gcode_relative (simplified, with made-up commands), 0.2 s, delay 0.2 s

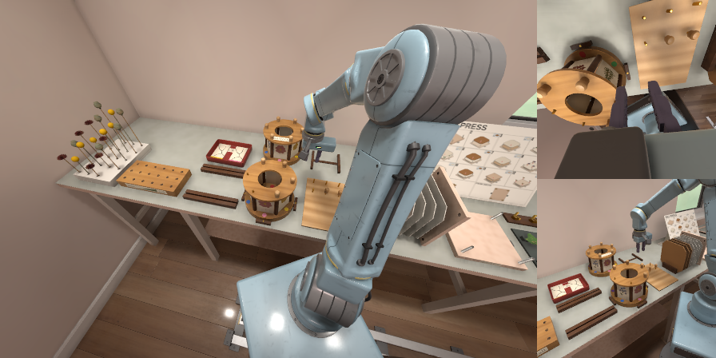R 449 -129 1002, 1 0 -100, -50 -86 -1, 28. Base. Head -18 49. Camera 14 161 1457, 63 -20 -75, -31 -95 0

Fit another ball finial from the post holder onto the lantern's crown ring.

G91 G1 X-14.9 Y-27.5 Z-29.0
